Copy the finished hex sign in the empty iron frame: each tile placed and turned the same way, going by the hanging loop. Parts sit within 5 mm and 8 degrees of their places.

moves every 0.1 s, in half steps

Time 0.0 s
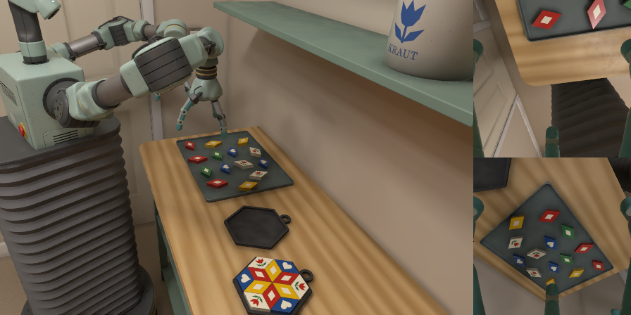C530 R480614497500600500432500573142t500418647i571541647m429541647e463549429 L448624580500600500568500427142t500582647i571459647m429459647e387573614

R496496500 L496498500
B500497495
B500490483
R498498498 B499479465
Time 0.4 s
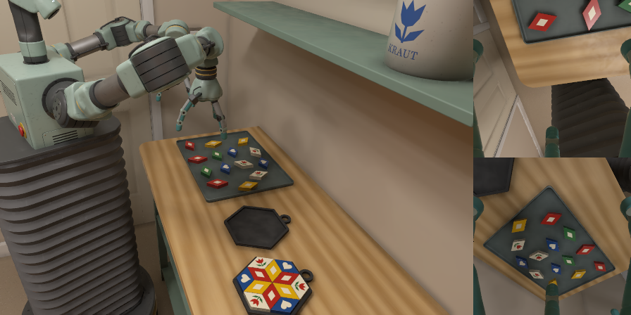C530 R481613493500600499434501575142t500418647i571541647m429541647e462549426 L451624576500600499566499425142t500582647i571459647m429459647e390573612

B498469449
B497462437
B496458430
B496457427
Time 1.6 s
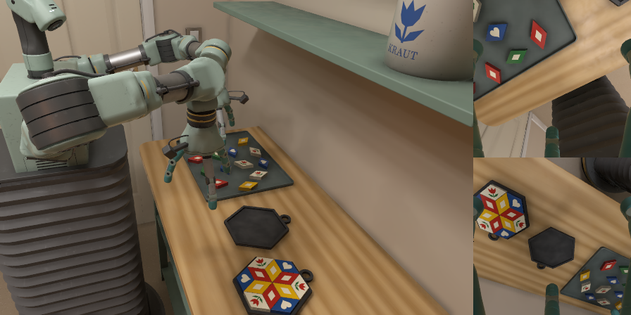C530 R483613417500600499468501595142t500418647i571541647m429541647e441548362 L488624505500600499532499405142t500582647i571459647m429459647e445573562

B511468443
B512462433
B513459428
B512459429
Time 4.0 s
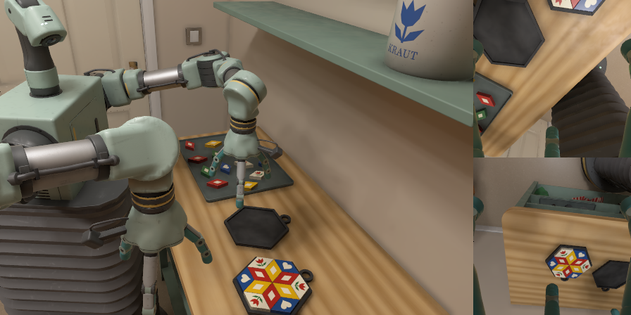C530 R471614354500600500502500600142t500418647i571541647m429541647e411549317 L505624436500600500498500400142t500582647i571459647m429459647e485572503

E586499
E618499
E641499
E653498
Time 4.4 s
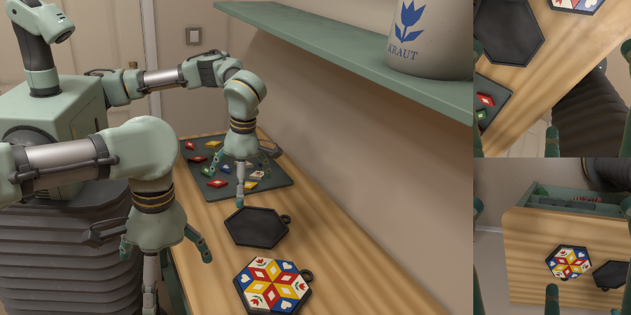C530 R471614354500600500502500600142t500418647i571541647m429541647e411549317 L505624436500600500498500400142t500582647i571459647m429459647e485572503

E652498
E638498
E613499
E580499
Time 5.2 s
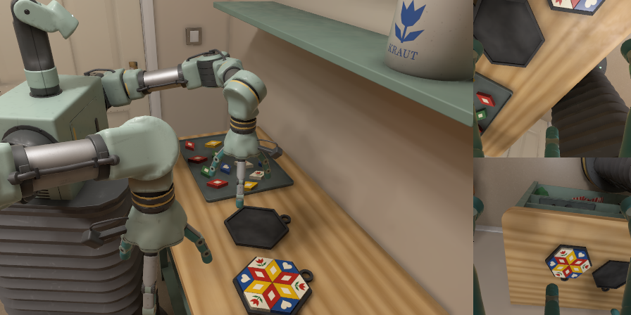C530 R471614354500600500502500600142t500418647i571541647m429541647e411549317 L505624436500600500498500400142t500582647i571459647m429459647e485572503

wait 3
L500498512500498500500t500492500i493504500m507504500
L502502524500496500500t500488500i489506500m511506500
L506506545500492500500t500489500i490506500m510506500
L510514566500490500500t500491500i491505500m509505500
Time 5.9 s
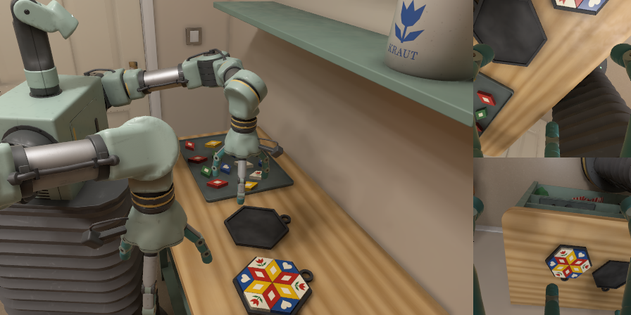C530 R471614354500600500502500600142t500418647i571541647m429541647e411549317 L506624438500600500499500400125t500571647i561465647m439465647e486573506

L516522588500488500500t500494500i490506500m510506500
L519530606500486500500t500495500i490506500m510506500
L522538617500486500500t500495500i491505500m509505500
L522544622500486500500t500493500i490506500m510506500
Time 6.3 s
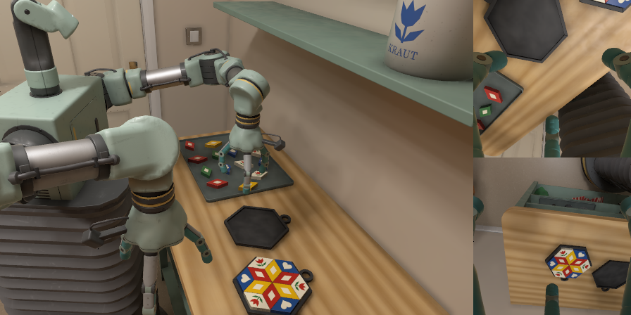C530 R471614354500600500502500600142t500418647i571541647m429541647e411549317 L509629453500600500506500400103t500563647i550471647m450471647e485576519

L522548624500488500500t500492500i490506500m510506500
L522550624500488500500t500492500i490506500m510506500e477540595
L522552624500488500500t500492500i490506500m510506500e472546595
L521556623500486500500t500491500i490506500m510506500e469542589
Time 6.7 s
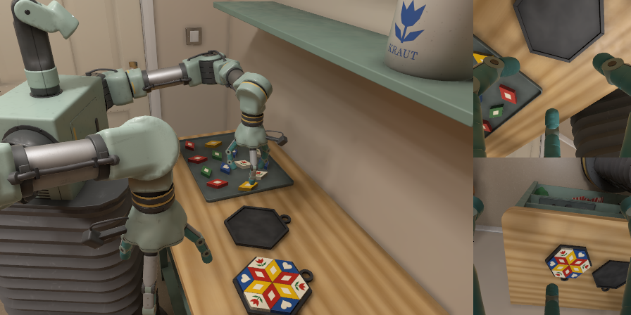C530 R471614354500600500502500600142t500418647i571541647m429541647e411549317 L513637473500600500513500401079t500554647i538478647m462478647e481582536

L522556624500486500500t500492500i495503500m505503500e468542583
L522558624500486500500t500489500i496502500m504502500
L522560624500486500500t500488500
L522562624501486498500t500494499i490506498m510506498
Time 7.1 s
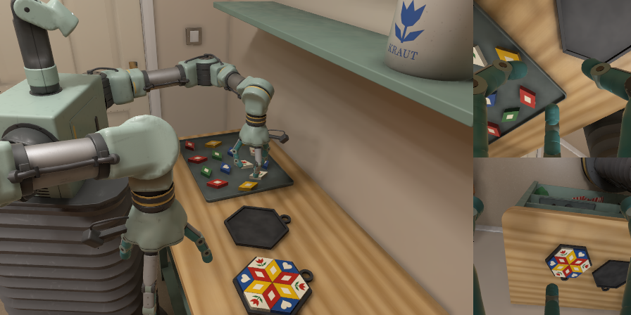C530 R471614354500600500502500600142t500418647i571541647m429541647e411548317 L517646492500600499521500402061t500541647i532481647m468481647e476588549

L522566624501486498500t500497500i499501500m501501500
L523564623501488498500t500498500
L523566623500488500500
L522566622500486500500
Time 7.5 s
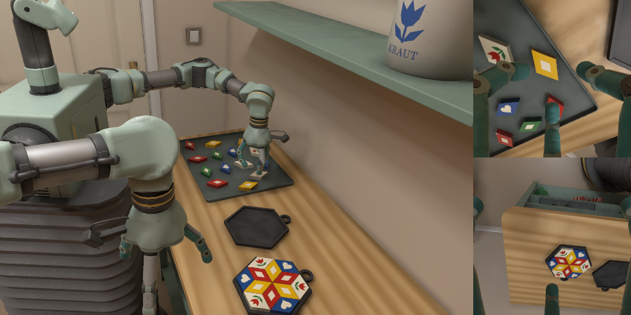C530 R471614354500600500502500600142t500418647i571541647m429541647e411549317 L521657511500600500528500404055t500537647i530483647m470483647e469594559

L521560612500486500500m499499500
L516552595501486498500
L512538570501490498500
L507528548501492498500
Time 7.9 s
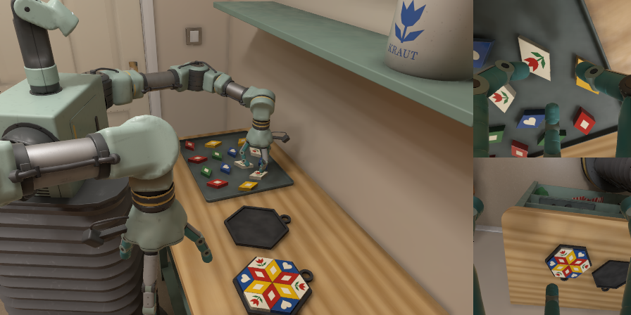C530 R471614354500600500502500600142t500418647i571541647m429541647e411549317 L525667527500600500535500406056t500536647i531483647m469482647e465598564

L504514528
hold
hold
hold
hold
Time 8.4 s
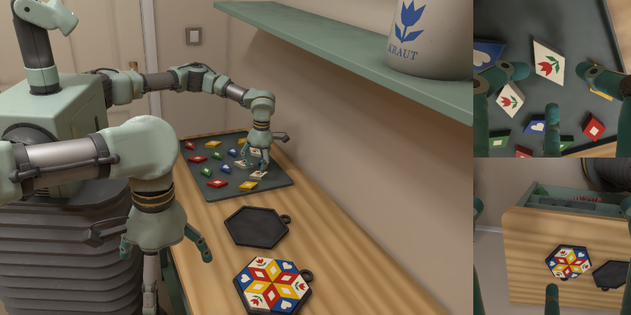C530 R471614354500600500502500600142t500418647i571541647m429541647e411549317 L526669531500600500537500407056t500536647i531483647m469482647e464599565

hold
hold
L496494500
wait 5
L502498501
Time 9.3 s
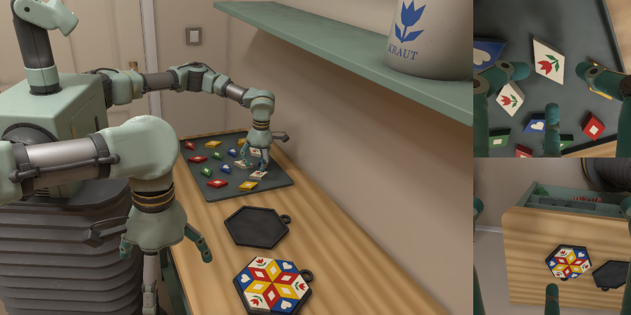C530 R471614354500600500502500600142t500418647i571541647m429541647e411549317 L525668531500600500537500407056t500536647i531483647m469482647e464599565

L503504502
L505514503
L505532503
L505544503
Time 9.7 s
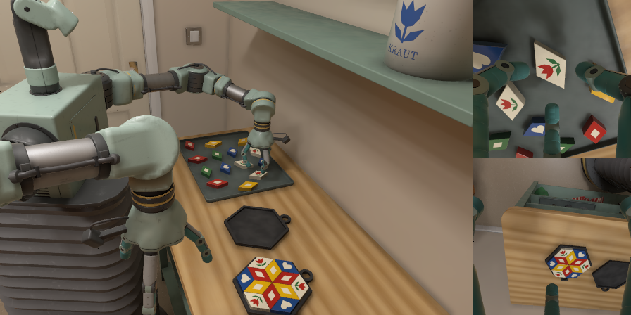C530 R471614354500600500502500600142t500418647i571541647m429541647e411549317 L526670531500600500537500407056t500536647i531483647m469482647e464600564

L502550504
L499546502
L497530501
hold
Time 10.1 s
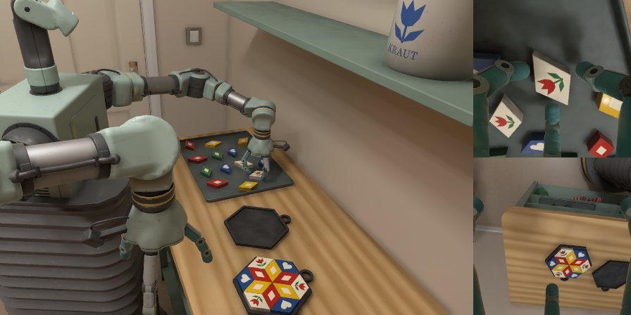C530 R471614354500600500502500600142t500418647i571541647m429541647e411549317 L527678532500600500537500407056t500536647i531483647m469482647e465604563

hold
Lt500495500i496502500m504502500
Lt500487500i489506500m511506500
Lt500490500i492504500m508505500
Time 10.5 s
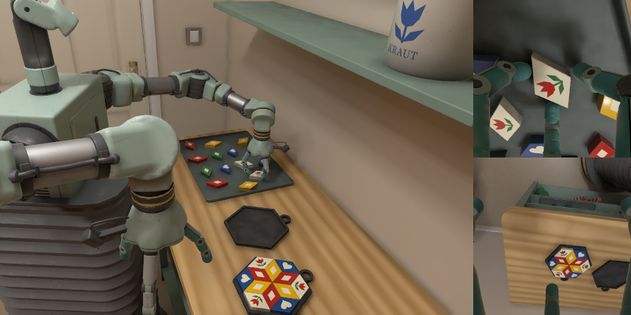C530 R471614354500600500502500600142t500418647i571541647m429541647e411549317 L527679532500600500537500407047t500531647i527484647m472484647e465605563

Lt500496499i494503498m506504498
Lt500496497i493505496m507504496
hold
Lt500494498m505503498
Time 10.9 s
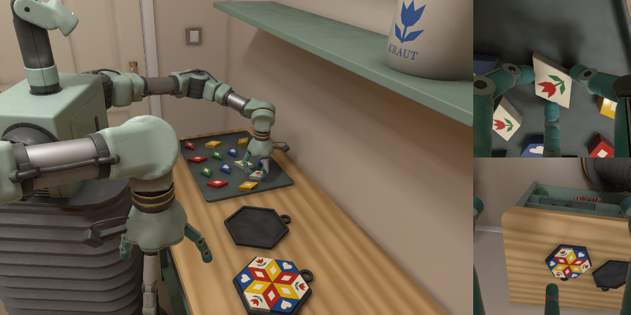C530 R471614354500600500502500600142t500418647i571541647m429541647e411549317 L527679532500600500537500407042t500530646i524486646m476486646e465605563

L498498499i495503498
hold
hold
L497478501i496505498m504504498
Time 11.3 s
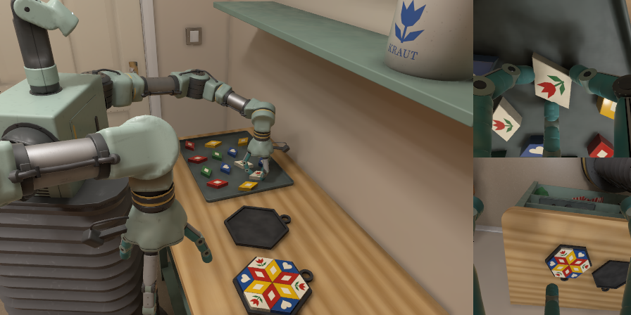C530 R471614354500600500502500600142t500418647i571541647m429541647e411549317 L527679531500600500537500407042t500529646i524485646m476485646e465605563

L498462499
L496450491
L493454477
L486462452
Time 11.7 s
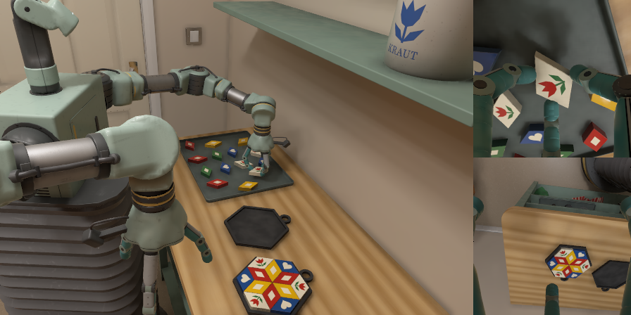C530 R471614354500600500502500600142t500418647i571541647m429541647e411549317 L526672530500600500537500407041t500529647i523487645m476485646e465602564

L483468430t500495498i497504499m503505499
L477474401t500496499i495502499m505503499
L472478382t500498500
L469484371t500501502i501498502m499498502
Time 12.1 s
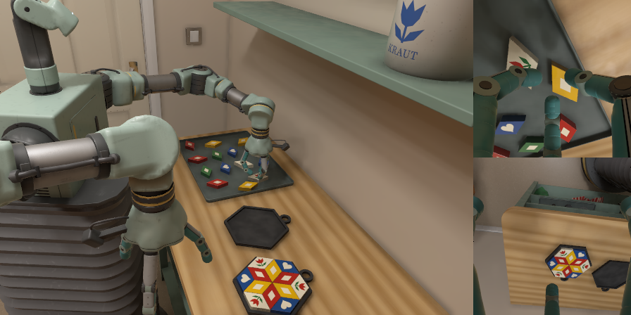C530 R471614354500600500502500600142t500418647i571541647m429541647e411549317 L523669514500600500537500407028t500523645i518490644m481489644e468600560

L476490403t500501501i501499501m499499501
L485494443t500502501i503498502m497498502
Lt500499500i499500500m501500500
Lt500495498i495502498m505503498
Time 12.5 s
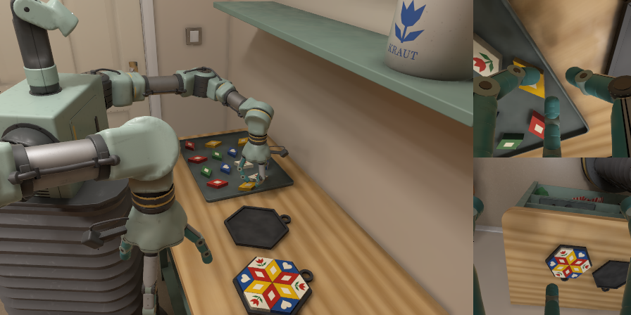C530 R471614354500600500502500600142t500418647i571541647m429541647e411549317 L521668504500600500537500407032t500524646i520489646m480488646e472600555

Lt500500501i500499500m500500501
L498498503500498500500t500501500i501500500m499500500
L499498506500492500500t500506501i506497502m495497501
L501498514500484500500t500509500i509495501m491495500
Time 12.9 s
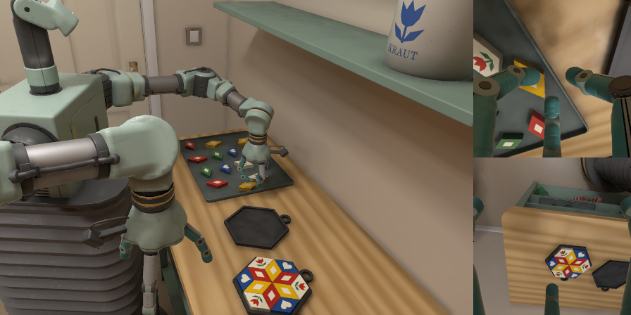C530 R471614354500600500502500600142t500418647i571541647m429541647e411549317 L521668505500600500539500408034t500526646i521488646m479488646e472600555

L503498523500472500500t500511500i511494501m489494501
L505498535500462500500t500508500i508495500
L506498545500456500500i505497500
L508498553500454500500
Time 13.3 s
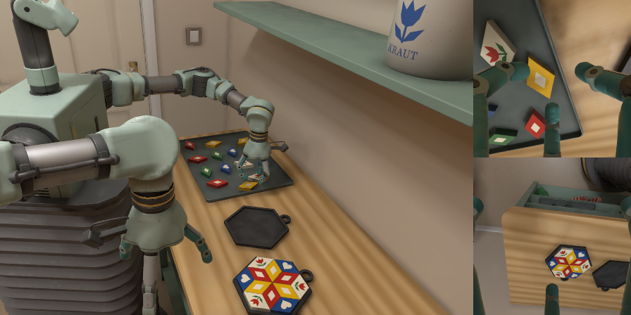C530 R471614354500600500502500600142t500418647i571541647m429541647e411549317 L522668510500600500556500417055t500536646i531482646m469482647e470601557

L511498557500454500500
L511498560500454500500
L511498560501454498500
L511500560501452498500
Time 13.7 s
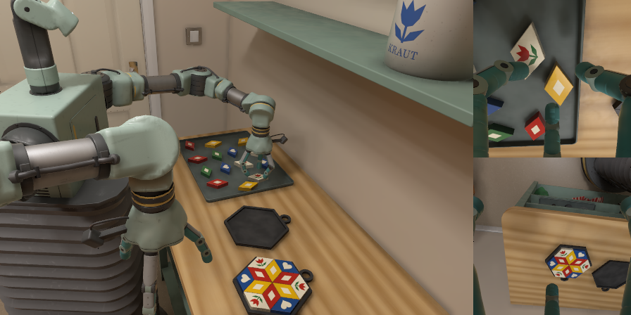C530 R471614354500600500502500600142t500418647i571541647m429541647e411549317 L524668519500600500575500434056t500536646i531482646m469482647e468601560

L510500554501452498500
L507500543500456500500
L504500533500464500500
L501502522500472500500
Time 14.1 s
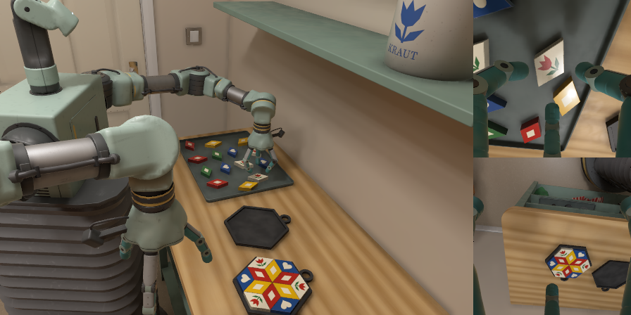C530 R471614354500600500502500600142t500418647i571541647m429541647e411549317 L526668526500600500589500454056t500536646i531482646m469482647e466602563

hold
L499500506
hold
hold
hold
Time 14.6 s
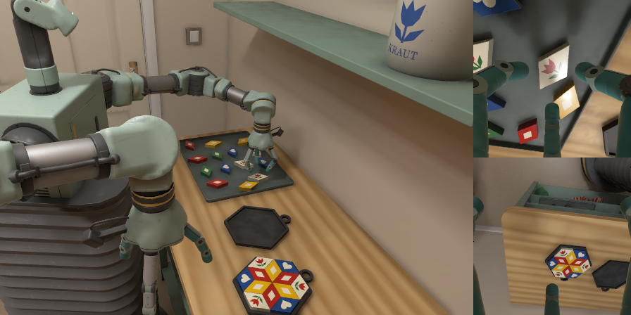C530 R471614354500600500502500600142t500418647i571541647m429541647e411549317 L526669527500600500591500458056t500536646i531482646m469482647e465603563

hold
L498498499
L498502499
L499512497
L498528499
L498540499
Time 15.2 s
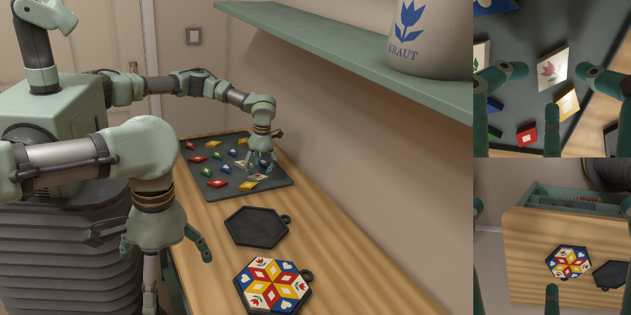C530 R471614354500600500502500600142t500418647i571541647m429541647e411549317 L526672527500600500591500458056t500536646i531482646m469482647e465604563

L499546502
L497544501
L497530501
hold
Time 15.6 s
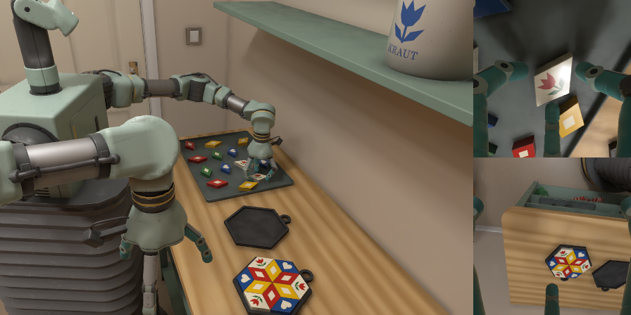C530 R471614354500600500502500600142t500418647i571541647m429541647e411549317 L526678527500600500591500458056t500536646i531482646m469482647e465608562

hold
Lt500496500i497502500m504502500
Lt500488500i490506500m511506500
Li490506500
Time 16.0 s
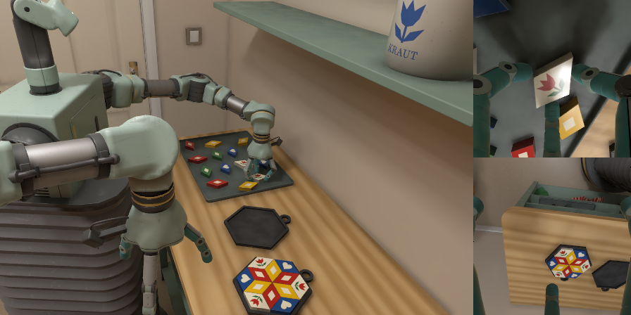C530 R471614354500600500502500600142t500418647i571541647m429541647e411549317 L526679527500600500591500458043t500529647i526485647m474485647e465608562

Lt500499500i498501500m503502499
Lt500497498i493504497m506504497
Lt500496497m507504496
Lt500493498i491505497m508504497
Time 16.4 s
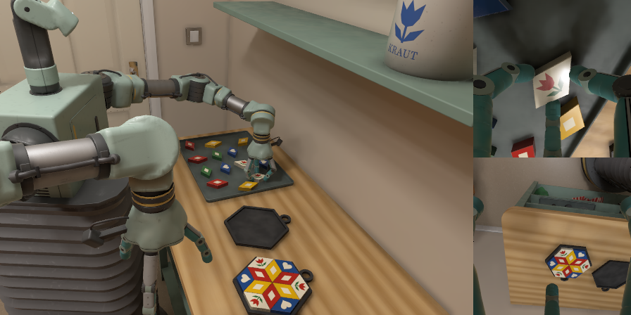C530 R471614354500600500502500600142t500418647i571541647m429541647e411549317 L526679527500600500591500458041t500528646i526486647m475487646e465608562

Lm508503498
hold
hold
hold
L499478502
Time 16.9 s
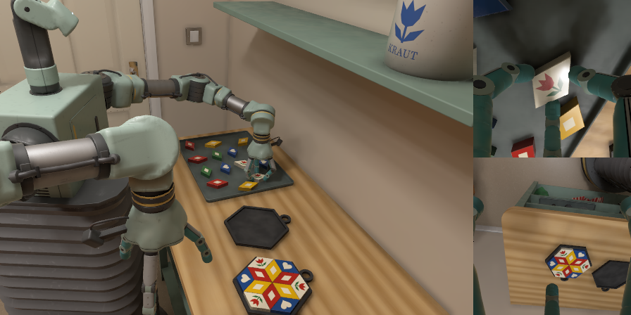C530 R471614354500600500502500600142t500418647i571541647m429541647e411549317 L526679527500600500591500458041t500528646i526485647m475487647e465608562

L498462499
L496452491498498499500
L493456477500496500500
L489464456500490500500
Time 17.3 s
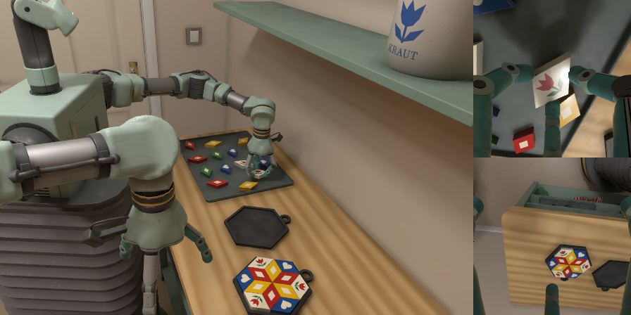C530 R471614354500600500502500600142t500418647i571541647m429541647e411549317 L526673526501600500591499459041t500528646i526485647m475487647e465605562

L484468435500488500500
L479476409500484500500m509502497
L474480390500484500500
L470486376500484500500
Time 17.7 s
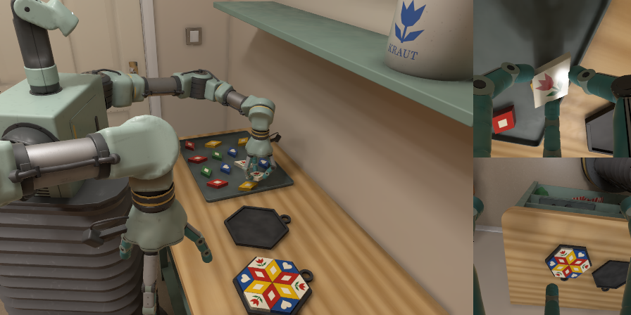C530 R471614354500600500502500600142t500418647i571541647m429541647e411549317 L523669513501600500594500466041t500527646i526485647m476486647e469604558

L470490373500484500500
L471496372500484500500
L470500373499484502500
L472504386499484502500
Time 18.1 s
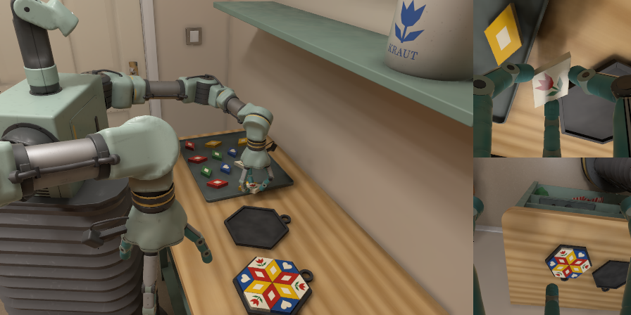C530 R471614354500600500502500600142t500418647i571541647m429541647e411549317 L519668493501600501597500475041t500527646i526485647m476486647e475606548

L476506403497484501500e529526434
L481508429498486499500e520524449
L487508451498490499500e513524461
L491506472
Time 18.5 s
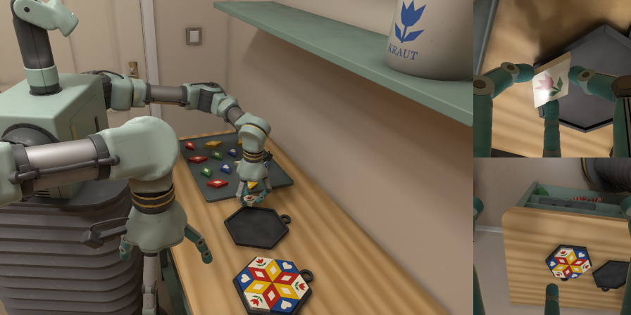C530 R471614354500600500502500600142t500418647i571541647m429541647e411549317 L516670479500600500598500482041t500527646i526485647m476486647e479609540

L495502488500496500500
hold
L497498501
hold
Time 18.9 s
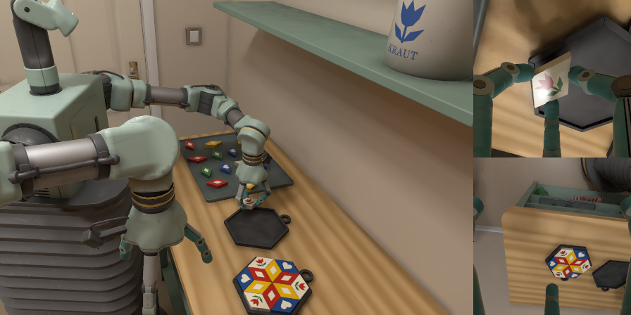C530 R471614354500600500502500600142t500418647i571541647m429541647e411549317 L515671477500600500599500484041t500527646i526485647m476486647e479610538

hold
L496516500
L495532497500498500500
L495538497
L496532500
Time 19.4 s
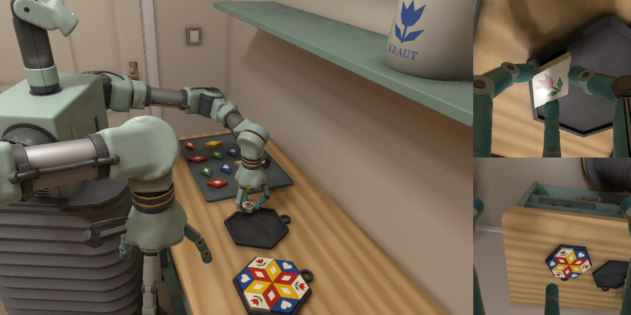C530 R471614354500600500502500600142t500418647i571541647m429541647e411549317 L515674477500600500599500485041t500527646i526485647m476486647e479613537

L495520504
L495510509t500497499i493503498m505502499
Lt500499500i498501500m502501500
Lt500501500i501500500m499500500
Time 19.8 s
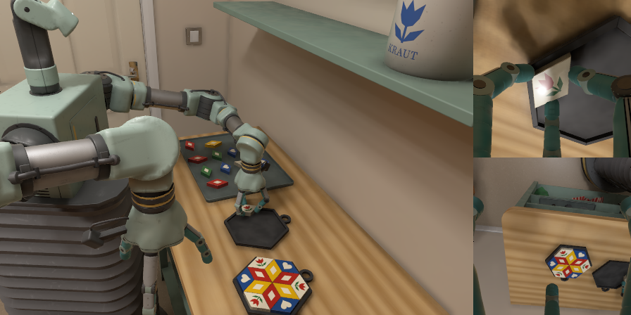C530 R471614354500600500502500600142t500418647i571541647m429541647e411549317 L515677477500600500599500485042t500528646i526485647m475486647e478614538

Lt500502500i502499500m499499500
Lt500503500i503498500m498498500
L498500503t500504500i504497500m497497500
Lt500506500i506496500m495496499
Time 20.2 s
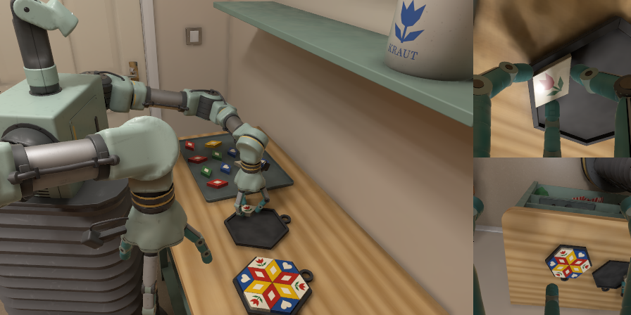C530 R471614354500600500502500600142t500418647i571541647m429541647e411549317 L515677478500600500599500485047t500531647i528484647m473484647e478614538

Li506496500
Li503498500m497499500
Li499500500m499500500
hold
hold
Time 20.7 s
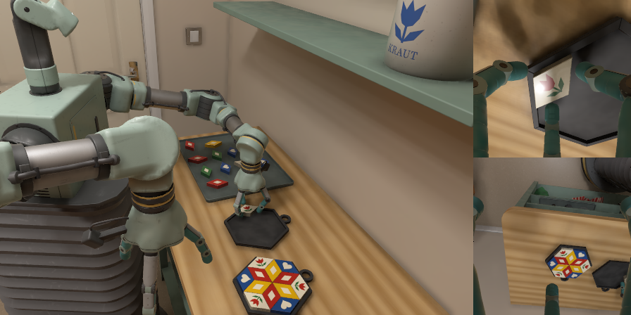C530 R471614354500600500502500600142t500418647i571541647m429541647e411549317 L515678478500600500599500485057t500536647i531481647m469482647e478615538

L497482501
L498466503
L497458512498496499500
L498460524500492500500
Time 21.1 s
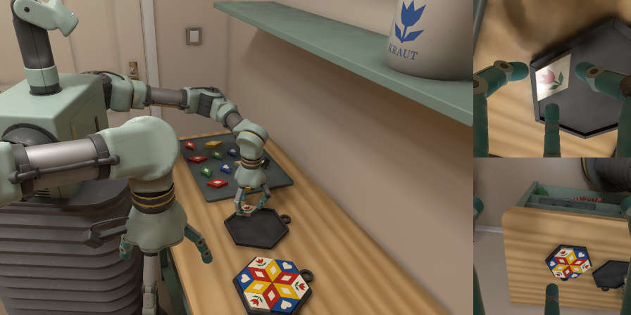C530 R471614354500600500502500600142t500418647i571541647m429541647e411549317 L515673478500600500599500486056t500536647i531482647m469482647e479612539

L496468546500488500500
L496472570500484500500
L496478597500482500500
L494482617500480500500
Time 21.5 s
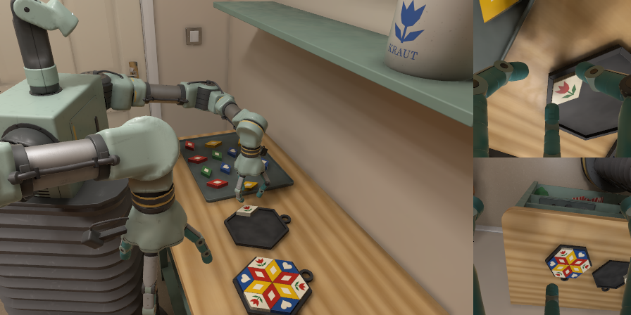C530 R471614354500600500502500600142t500418647i571541647m429541647e411549317 L514669489500600500600500494056t500536647i531482647m469482647e476609546

L494488629500480500500
L493490635500480500500
L495494636500480500500
L495496636500478500500
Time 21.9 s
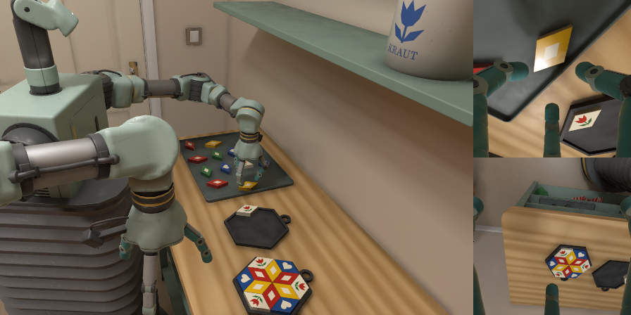C530 R471614354500600500502500600142t500418647i571541647m429541647e411549317 L514668510500600500600500505056t500536647i531482647m469482647e467607560

L495498636500478500500
L495500636500478500500
L495502636500480500500
L494506633500480500500
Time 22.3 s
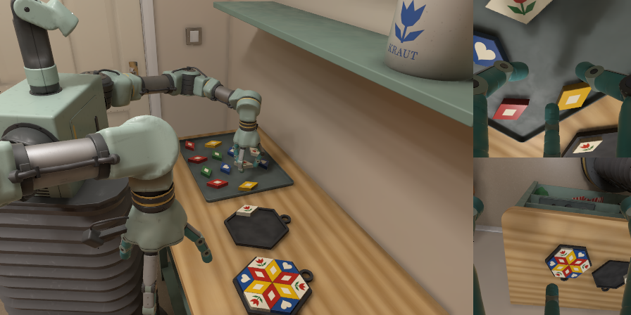C530 R471614354500600500502500600142t500418647i571541647m429541647e411549317 L514669532500600500599500517056t500536647i531482647m469482647e457606571

L495508620501480498500
L495512604501480498500
L497514577501484498500
L497516554500488500500
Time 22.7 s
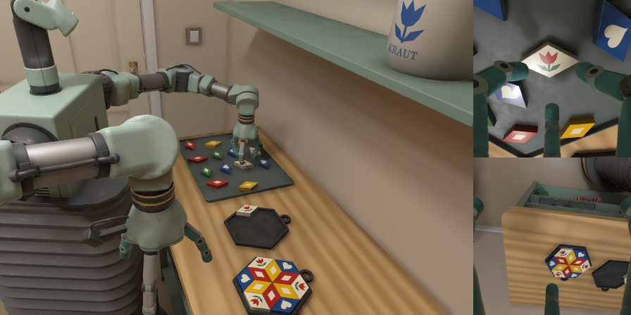C530 R471614354500600500502500600142t500418647i571541647m429541647e411549317 L513671548501600500596499527056t500536647i531482647m469482647e449605577

L496512530500492500500
hold
hold
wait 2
L499510497
